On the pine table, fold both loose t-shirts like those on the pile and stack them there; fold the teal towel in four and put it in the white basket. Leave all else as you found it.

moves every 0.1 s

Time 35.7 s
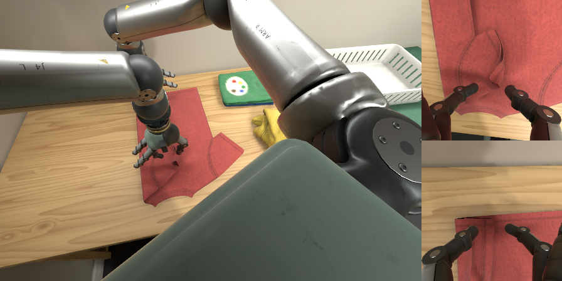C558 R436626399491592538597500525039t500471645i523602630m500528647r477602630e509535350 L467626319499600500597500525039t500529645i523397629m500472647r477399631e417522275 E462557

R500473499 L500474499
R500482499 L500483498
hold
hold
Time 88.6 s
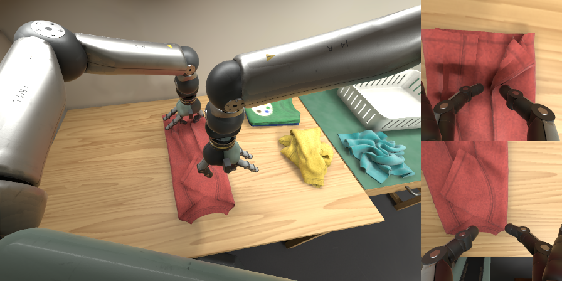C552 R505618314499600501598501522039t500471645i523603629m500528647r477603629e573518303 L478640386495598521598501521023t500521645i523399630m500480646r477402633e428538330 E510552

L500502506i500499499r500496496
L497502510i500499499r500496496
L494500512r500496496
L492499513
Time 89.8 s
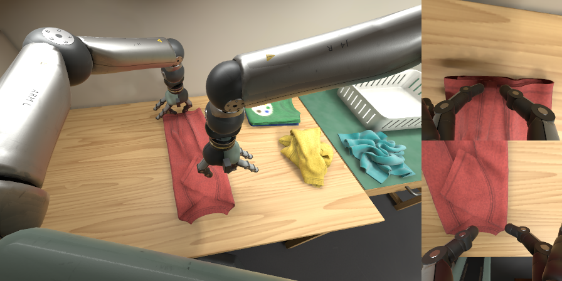C552 R505618314499600501598501522039t500471645i523603629m500528647r477603629e573518303 L465640402495598520598501521023t500521645i523398629m500481646r477403634e429541331 E510552

L484492503
L487485500
L492478497r500496496
L498472495
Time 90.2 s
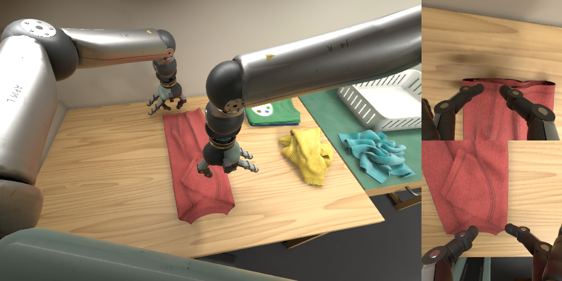C553 R505618314499600501598501522039t500471645i523603629m500528647r477603629e573518303 L459635403495598521598500521023t500521645i523398629m500481646r477400632e425538329 E510552

L501469494r500496497
L501479496
L501492498
Lr500499499
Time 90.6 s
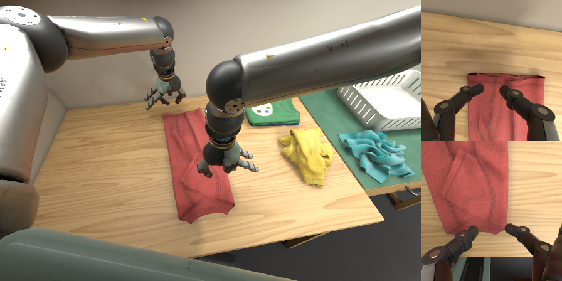C552 R505617314499600501598501522039t500471645i523603629m500528647r477603629e573518303 L459626402495598521598501521023t500521645i523398629m500481646r477397629e423533328 E510552

hold
R501500500 L501499498500499500500
R504500504499505500500 L505498496499497499500
R508500509499510501500 L509498495498494498500t500501500m500499500
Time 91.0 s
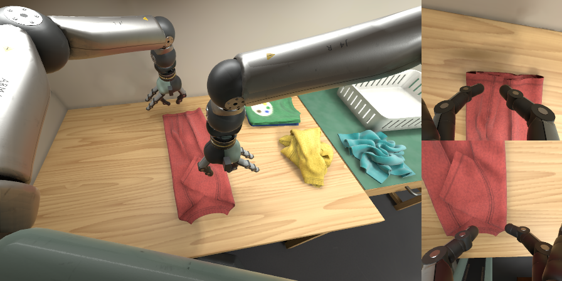C552 R506618315499600500598501519039t500471645i523603629m500528647r477603629e574518304 L460626402495598520597500523023t500521645i523398629m500481646r477398629e424533329 E510552

R510500512499512501500 L511498495498493498500
R510501513499512501500 L511498495498493498500
R509501513499513501500 L511498494498493498500
R510500513499513501500 L511498494498492498500t500501500m500499500
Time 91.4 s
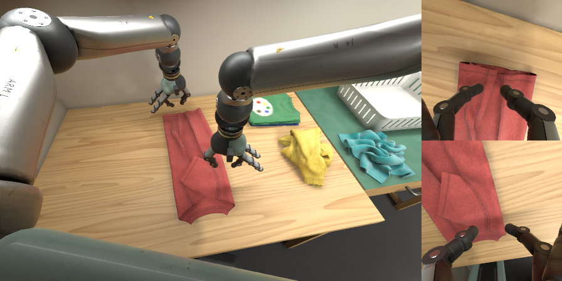C553 R510618321497600498600503497039t500471645i523603629m500528647r477603629e578521303 L465626399497599516594498535024t500522645i523398629m500480647r477398629e427534329 E510552

R510500513499513501500 L511498494498492498500
R511501514499514502500 L512498494498492498500t500501500m500499500
R511501515499515502500 L513498494498491498500t500501500m500499500
R511501516499515501500t500499500m500501500 L513498494498491497500t500502500m500498500
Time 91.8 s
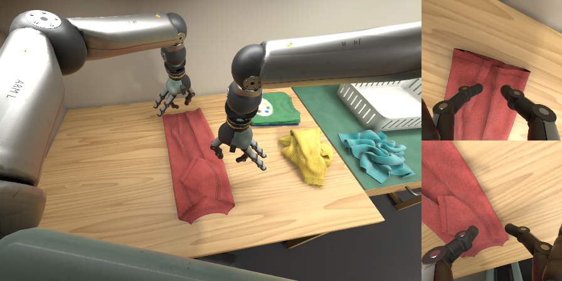C552 R514619327495600497598505479039t500471645i523603629m500528647r477603629e583523303 L470626397498599513589496546026t500523645i523398629m500479647r477398629e430535330 E510552

R511500516499516501500 L513498493498491497500t500501500
R511501516499516501500 L513498493498490497500t500502500
R512501517499516501500 L514498493498490497500t500501500e514500502
R513501518499517502500e506504499 L515498493497490497500t500502500m500499500e515496501
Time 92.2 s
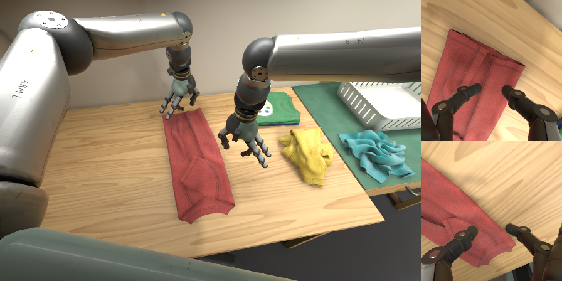C553 R520619336492600496588505452041t500470645i523603629m500528647r477603629e586526302 L476625395501600508580494560029t500524645i523398629m500477647r477398629e433535330 E510552

R513501518499518502500 L515497493497490497500t500501500
R513500518499518502500 L515497493497490497500t500502500m500498500
R513501518498518501500 L514498492497490497500t500501500
R513501519498518501500 L514498493498489497500t500502500
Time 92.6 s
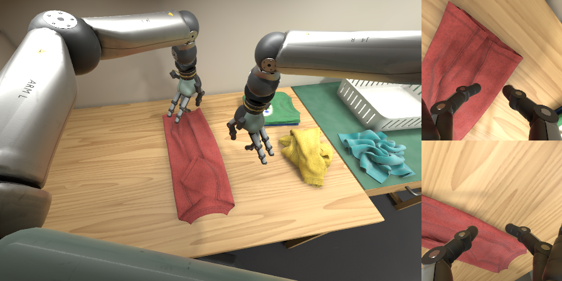C553 R525620345488599496571506430041t500470645i523603629m500528647r477603629e589528302 L483624392505600504569494572032t500526645i523398629m500476647r477398629e436535331 E510552

R512501518499517501500 L514498493498489497500t500501500m500499500e512500501
R512501518499518502500 L515498492497490497500t500501500m500499500e512498500
R513501518499518502500 L515497492497490497500t500501500m500499500
R513501518499517501500 L513498493498490497500m500498500
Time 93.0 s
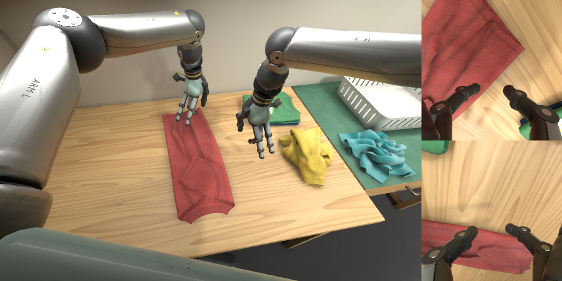C553 R531621353485599498550505413041t500470645i523603629m500528647r477603629e590531302 L489623389509600501556494583034t500527645i523398629m500475647r477398629e439534330 E510552

R512500518499517501500 L513498493498490497500t500501500m500499500e509501501
R511500517498516501500 L513498493497490497500t500502500m500499500e510498500
R511501515499516501500 L513498493497491497500m500499500
R511501515499516501500 L512498493498491498500
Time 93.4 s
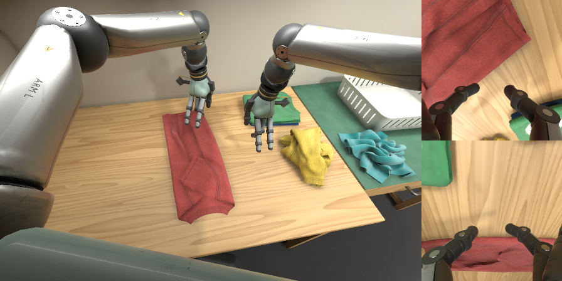C553 R536622361483599499526504404041t500470645i523603629m500529647r477603629e590533302 L495623387513599498543496590037t500528645i523398629m500474647r477398629e440534330 E510552

R511500515499515501500 L512498494498491498500m500499500
R510500515499514501500 L512498494498492497500t500501500m500499500
R509501514499513501500 L510499494498492497500m500499500
R509501513499513501500 L510499494498492498500t500501500m500499500
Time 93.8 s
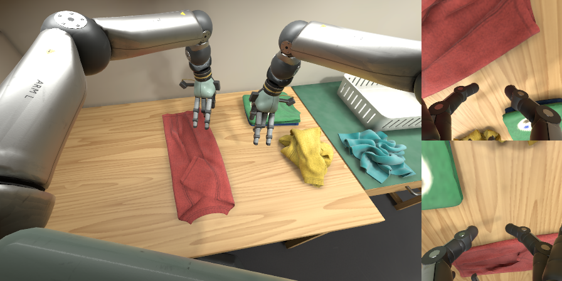C553 R541622368481598501505502400041t500470645i523603629m500529647r477603629e589536303 L500623384517599497531498595039t500529645i523398629m500473647r477398629e441535331 E510552

R508500512499513501500 L510499494498493498500t500501500m500499500
R508500512500513501500 L510498494498493498500t500501500m500499500
R508500512500512501500 L509498494498493498500t500501500m500499500
R508500511499511501500 L509498494499493498500
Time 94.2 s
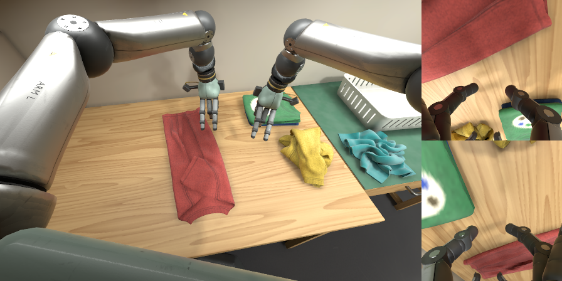C553 R544622373480598503488500401041t500470645i523603629m500529647r477603629e588538304 L504622383519598496522500598040t500530645i523398629m500472647r477398629e441537331 E510552

R505500506499507501500 L505499496499496498500
hold
L500499499500500500500
hold
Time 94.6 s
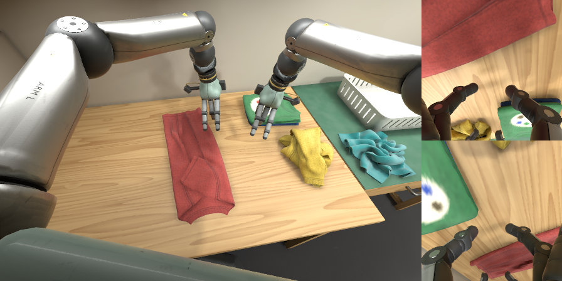C553 R545623375479598503482499402041t500470645i523603629m500529647r477603629e587538304 L506622382521598496518500598041t500530645i523398629m500471647r477398629e441537331 E510552

B500500501
B501498509
B503493523
B505488538
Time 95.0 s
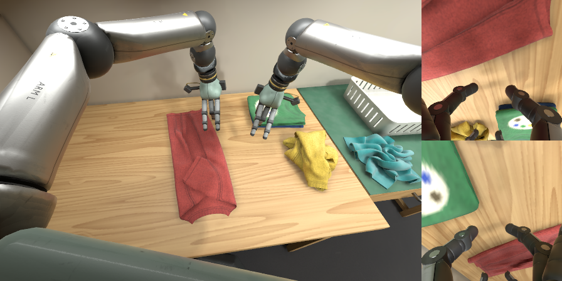C552 R545623375479598503482499402041t500470645i523603629m500529647r477603629e588538303 L506622382521598496518500598041t500530645i523398629m500471647r477398629e443537332 E510552

B507485551
B509483561
B510481568
B509481568
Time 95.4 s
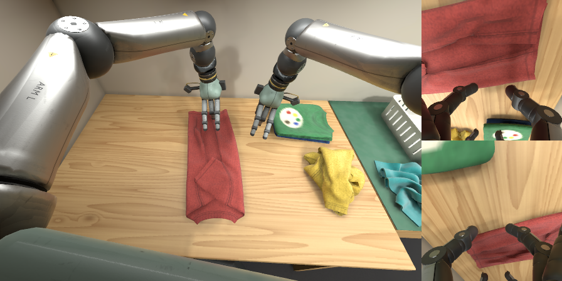C553 R545623375479598503482499402041t500470645i523603629m500529647r477603629e587538304 L506622382521598496518500598041t500530645i523398629m500471647r477398629e441537331 E510552

B509481567
B508483559
B507486549
B504491534
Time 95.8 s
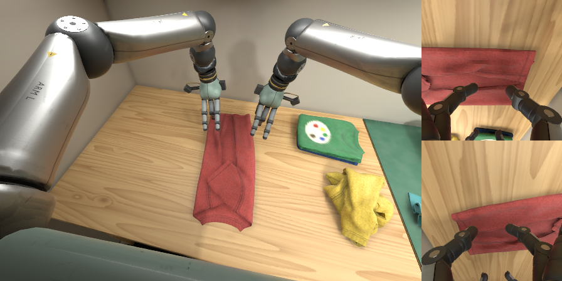C553 R545623375479598503482499402041t500470645i523603629m500529647r477603629e588538303 L506622382521598496518500598041t500530645i523398629m500471647r477398629e442537331 E510552

B502495520
hold
hold
hold
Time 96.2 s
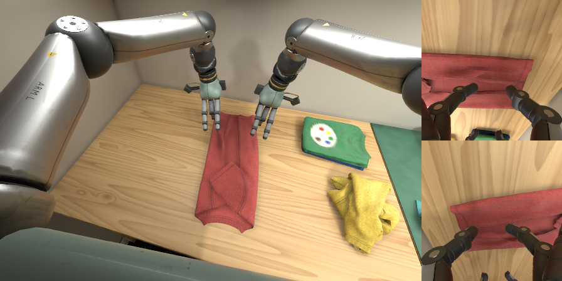C553 R545623375479598503482499402041t500470645i523603629m500529647r477603629e587538304 L506622382521598496518500598041t500530645i523398629m500471647r477398629e441537331 E510552

hold
hold
R500505508499500500500 L501506507499500500500
R500512517e465505511 L503512516
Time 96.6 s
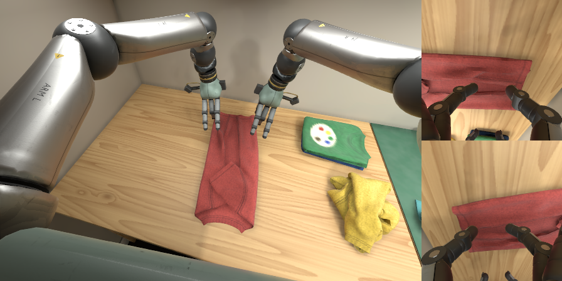C552 R545624377479598503482499402041t500470645i523603629m500529647r477603629e585539306 L506623384521598495518501598041t500530645i523398629m500471647r477398629e443538331 E510552

R500517524498500500500e449511515 L505517522498500501500
R501517526e437522513 L504519524e561522492
R499519522499500500500e440529508 L505520521499500500500e559526489
R499520517e454534503 L504519516e546532488
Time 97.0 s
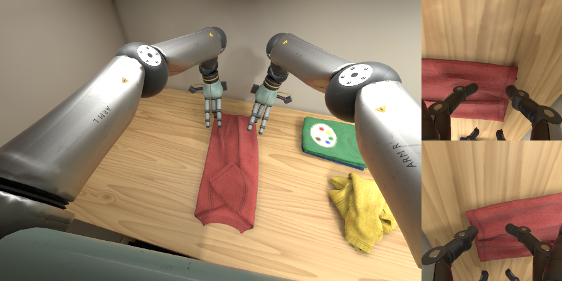C553 R545633388479598499482495402041t500470645i523603629m500529647r477603629e562546310 L508633394520598491519505598041t500530645i523398629m500471647r477398629e466546328 E510552

R499520509501499500500e473533500 L504519509e527531491
R500520504e488527499 L502521504e512526494
R501514500 L500514500501500500500e504516497
Le502508499
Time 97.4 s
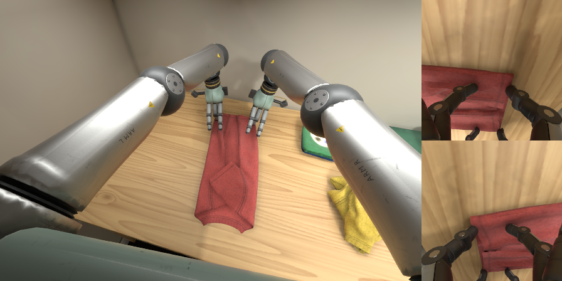C553 R545641391479598499483496401041t500470645i523603629m500529647r477603629e554556310 L509641397520598491519505598041t500530645i523398629m500471647r477398629e473556325 E510552

hold
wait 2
R500499497
L498499497
L497499495
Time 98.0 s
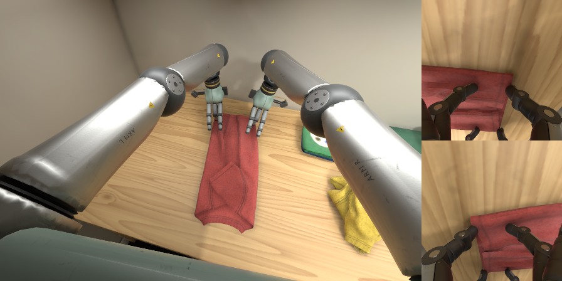C553 R545641391479598500483496402041t500470645i523603629m500529647r477603629e555557310 L509641397520598492519504598041t500530645i523398629m500471647r477398629e473556325 E510552

hold
hold
L498498497
hold
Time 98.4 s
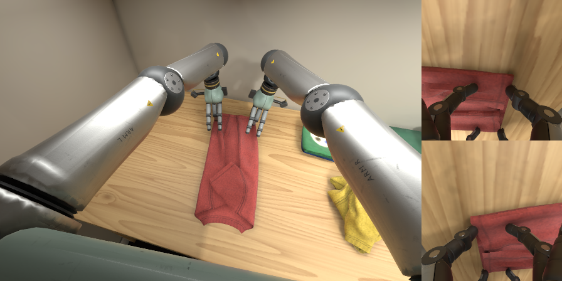C553 R545641391479598500483496402041t500470645i523603629m500529647r477603629e555557310 L509641397520598492519504598041t500530645i523398629m500471647r477398629e473556325 E510552

L499499496
R499500496 L499501496
R499502496 L499502496
R499503496499500500500 L500502496
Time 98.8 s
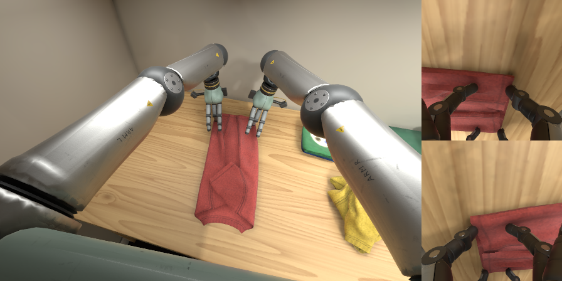C553 R545641391479598500483496402041t500470645i523603629m500529647r477603629e555557310 L509641397520598492519504598041t500530645i523398629m500471647r477398629e473556325 E510552

R499503496 L500502496
R499502496 L500503496
R499502496 L500503496
R499503496t500499500 L500502496
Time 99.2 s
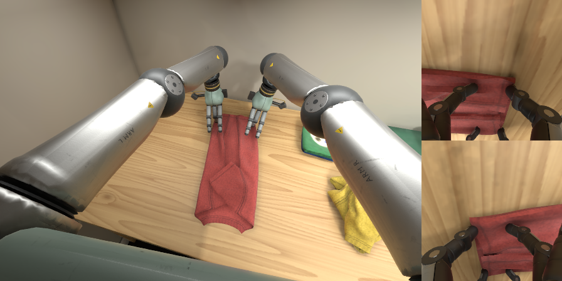C553 R545643391479598499483495402041t500470645i523603629m500528647r477603629e555557310 L509643396520598492519504598041t500530645i523398629m500471647r477398629e473557325 E510552

R499503496 L499502497
R499503496 L500503497
Rm500501500 L500503497t500501500
R499503496t500499501
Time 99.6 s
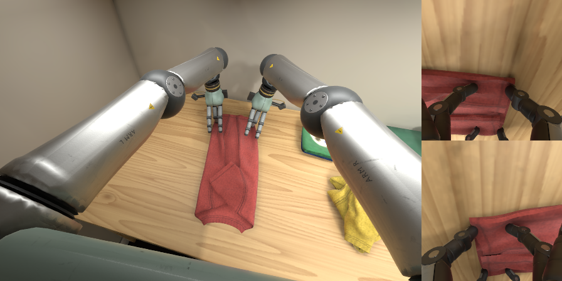C552 R545643391479598499483496402041t500470644i523603629m500528646r477603629e555557311 L509644397520598492519504598041t500529645i523398629m500471647r477398629e473558326 E510552

hold
hold
Re506497499 Lt500503501
Rt500498501
Rm500501500
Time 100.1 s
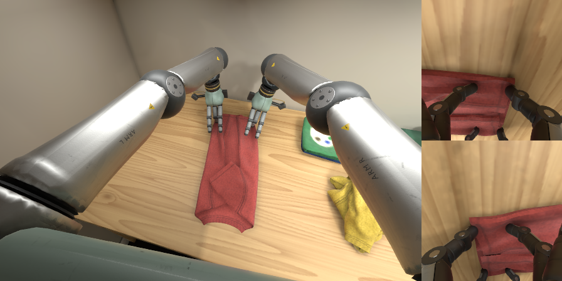C552 R544643391479598500483496402041t500470645i523603629m500529646r477603629e557555311 L509643397520598493519504598041t500529644i523398629m500471647r477398629e473558326 E510552

hold
Lt500503501
Lt500504501
Rt500498501m500501501 Lm500500499
R499503496500500500500
L499503496500500500500
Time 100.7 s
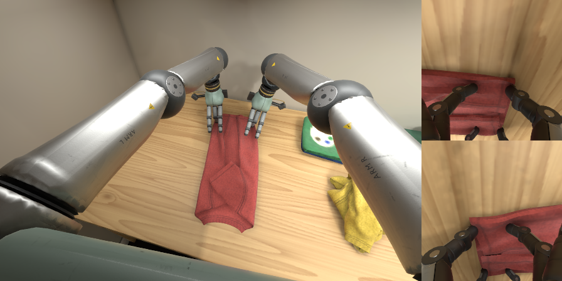C552 R544643391479598500483496402042t500470645i523603629m500529647r477603629e557555311 L509643397520598493519504598041t500530645i523398629m500471646r477398629e473558326 E510552

R499504496500500500500t500501500m500499500 Lt500501501m500501500
R499504495t500504499m500494499r500499501 L499503495t500498500m500505500
R499503494t500511498i500497502m500484496r500496504 L499503494t500489498i500504504m500518496r500504503
R499503494t500520494i500495504m500472490r500494505 L499503493t500478493i500506505m500532488r500506505
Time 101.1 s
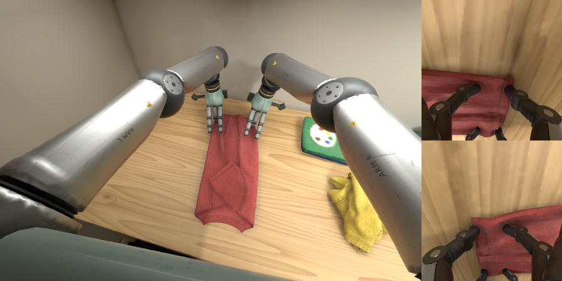C552 R544643391479598500483497402034t500473644i523602630m500524646r477602630e558553311 L509643397520598494518503598035t500528644i523398630m500476645r477398630e473558326 E510552

R500503494t500528489i500494505m500462481r500494505 L498502492t500469488i500506505m500540479r500506505
R500502494t500523491i500494505m500471485r500494505 L498502492t500475490i500506505m500529485r500506505
R500501494t500513496i500494505m500487496r500494505 L499500493t500484494i500505504m500516493r500505504
R499501494t500506500i500493505m500495501r500493505 L499500493t500490497i500502501m500509498r500501501
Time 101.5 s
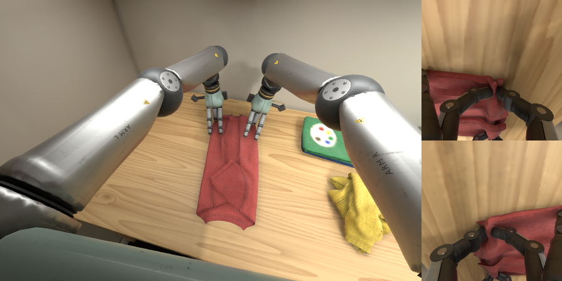C553 R544644389479598500483497402001t500486641i523595636m500505639r477595636e560552310 L509644395520598493518503598000t500514641i523405636m500496639r477406636e472557326 E510552

R499502494t500504500i500493505m500497501r500494504 L499501493t500507504i500493494m500485508r500492493
R499503494t500504500i500494504m500499501 L498502493t500508505m500482509
R500503494t500503500i500494504m500500501r500495503 L498503493t500506503m500489506
R500504493r500495503 L499504493t500499501i500501500m500506499r500500501
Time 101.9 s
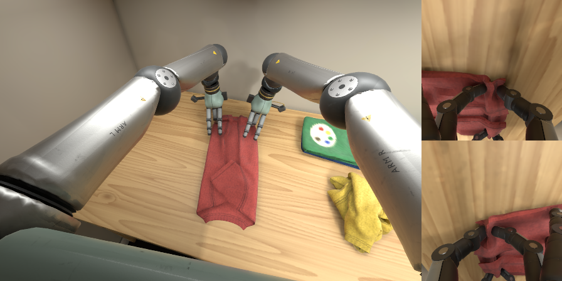C552 R544644389479598501483497402003t500486643i523588641m500507642r477588641e562551311 L509644394520598493518503598014t500517644i523399630m500485646r477398630e471557327 E510552

R499504494t500505499i500498501m500497500 L499504493t500492497i500505504m500517493r500505504
R499504494t500511496i500500499m500489495r500498501 L498504493t500484493i500506505m500527486r500506505
R499504494t500516494i500500499m500482491 L498504493t500479490i500506505m500529482r500506505
R499504493t500523489i500498501m500473483r500499500 L498503492i500506505m500527483r500506505
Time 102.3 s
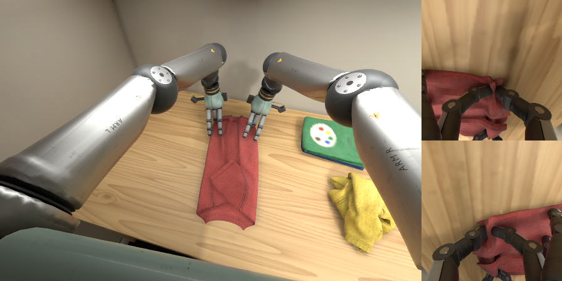C552 R543644388479598501483497402001t500487643i523586641m500506642r477584642e563549311 L509644393520598493518503598000t500513642i523405636m500495642r477404635e469556327 E510552

R499504493t500524488i500494503m500471482r500498501 L498502492t500479489i500507505m500529481r500507505
R500504493t500524487i500493504m500470481r500497501 L498503492t500478488i500507504m500531479r500507504
R500504494m500470480r500496502 L498503493t500477488i500505503r500507504
R499504494t500525487i500495502m500469480 L498503493499501500500i500505503r500507504
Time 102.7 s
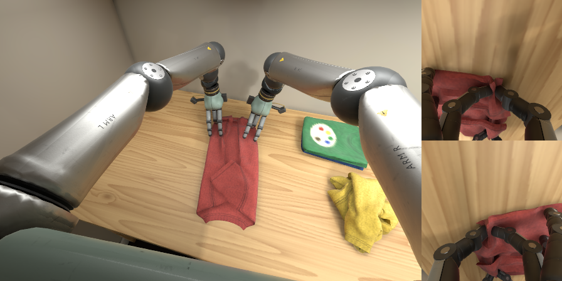C552 R543644386479598501483497402000t500488643i523582643m500506642r477581644e565548311 L509644392520598494518503598000t500512642i523413640m500495642r477412640e467555328 E510552

R499504494498500500500r500496502 L498503493498501501500i500507504r500507504
R500504495497500500500r500497501 L499503494497500501500i500506503r500507504
R500504497497500501500t500525486i500497501 L499503495497500501500r500506503
R500504497497499501500 L499503495497501500500i500503501
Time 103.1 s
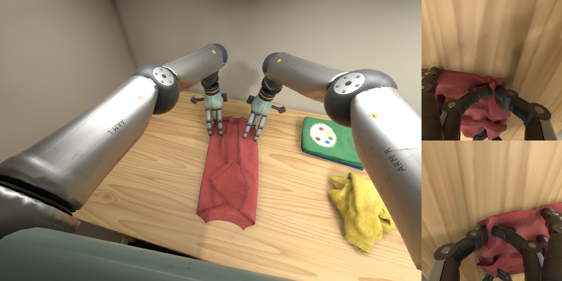C552 R543644386478598497483493402000t500488643i523579644m500506642r477577645e563550311 L509644392519598490519506598000t500512642i523419644m500495642r477420644e470556327 E510552

L499503496497501500500i500503501
R500504497498500500500 L500503496i500503501
Lm500532479r500501500
hold
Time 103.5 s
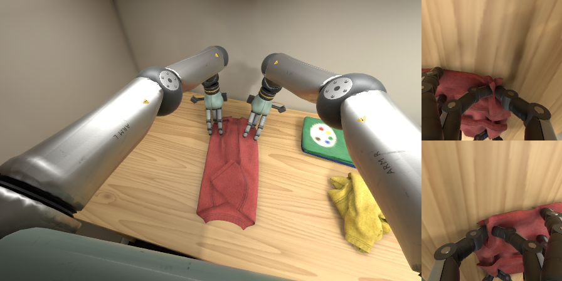C552 R543644386478597495484492402000t500488643i523578645m500506642r477577645e560551311 L509644392519597488520508598000t500512642i523422645m500494642r477422645e472557326 E510552

hold
R500504496
R500501495 L499501495
R500497494500500500500 L499497493
R500493493 L498492492m500532478
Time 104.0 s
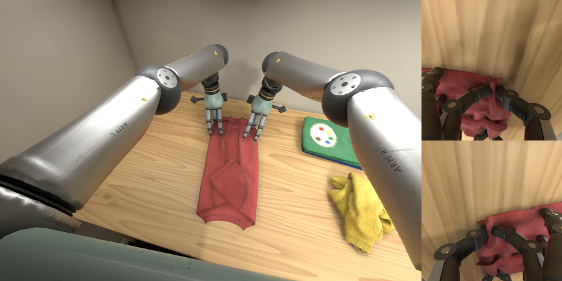C553 R543643385478597496484492402000t500488643i523578645m500506642r477577645e562550310 L509644391519597488520508598000t500513642i523422645m500495643r477422645e471556326 E510552

R500488492 L497488491e489489505
R500485491 L496484491e483485506
R500483492501500499500 L496483491t500476487e481483507
R500484492 L497485491e485487503
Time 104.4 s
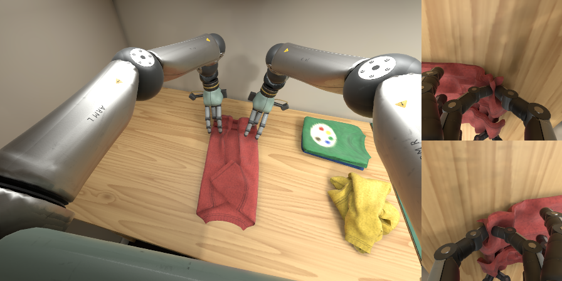C553 R543636382479598497484493402000t500488643i523578645m500506642r477577645e568543310 L508637388519597488520508598000t500512642i523422645m500495643r477422645e463549329 E510552

R500486492 L497486491500500501500
R500487493 L498486492
R500488494 L498487493
R500491495 L498491495501500500500
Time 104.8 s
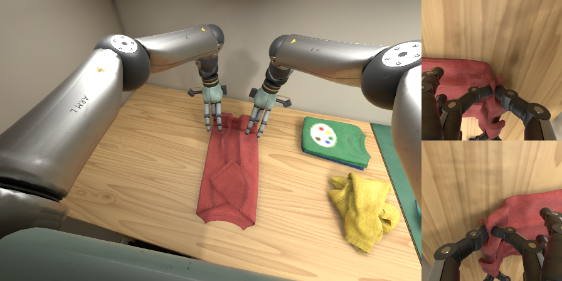C553 R543632380479598497484493402000t500488643i523578645m500506642r477577645e572537308 L507632386518598489520508598000t500512642i523422645m500495643r477422645e457544330 E510552

hold
hold
R500499498
hold
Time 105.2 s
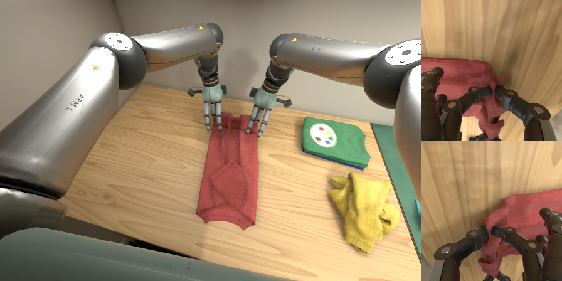C553 R543631380479598496484493402000t500488643i523578645m500506642r477577645e572537308 L507631386519598489520507598000t500512642i523422645m500495643r477422645e455543330 E510552

R500499498501500500500
hold
hold
L500500498
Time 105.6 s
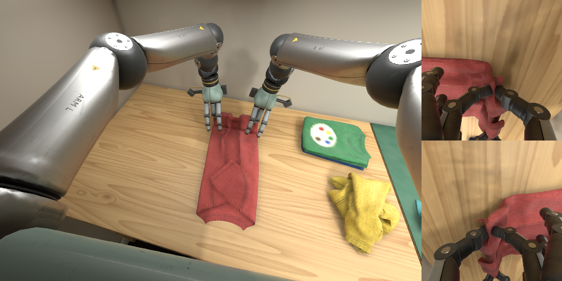C553 R543631380479598497484493402000t500488643i523578645m500506642r477577645e573536308 L507631386519598489520507598000t500512642i523422645m500495643r477422645e455543330 E510552

hold
hold
hold
R499495492501500500500 L497495491501499499500e485494501
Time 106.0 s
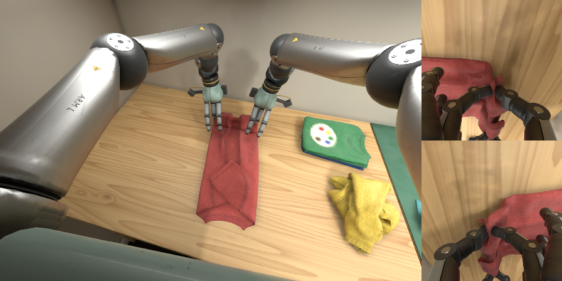C553 R543631380479598497484493402000t500488643i523578645m500506642r477577645e573536308 L507631386518598489520507598000t500512642i523422645m500495643r477422645e456543330 E510552

R499490485503501500500 L496490484503499499500
R498487481504501500500 L495486482504499499500
R498487481504500499500 L497486482504499499500
R498488483503500499500 L497488483504500499500
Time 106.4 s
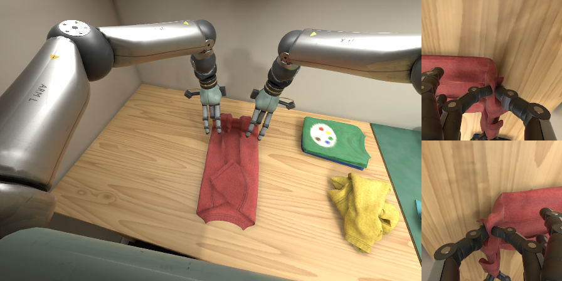C552 R542626373480598503483500401000t500488643i523578645m500506642r477577645e584531304 L506626379520598496518501598000t500512642i523422645m500495643r477422645e440539331 E510552

R498490482503501500500 L497488483504500499500
R497491480503501500500 L496490482503500499500
R497492479502500500500 L497492480502500499500
R497492478502500500500 L497493479
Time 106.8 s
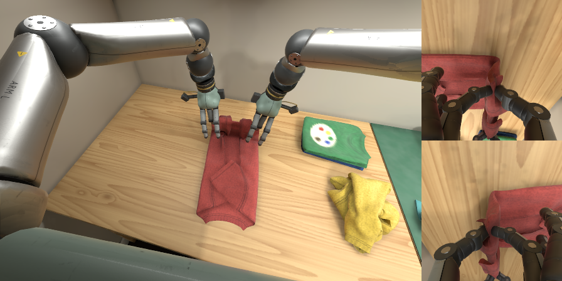C552 R541622365480598507482504402000t500488643i523578645m500506642r477577645e593527300 L504622371522598500518496598000t500512642i523422645m500495643r477422645e430537330 E510552

R497493477501500500500 L496493478501500500500
R497494476 L496493476501500500500
R496494475501500500500 L496494475501500500500
R496494473 L496495473501500500500
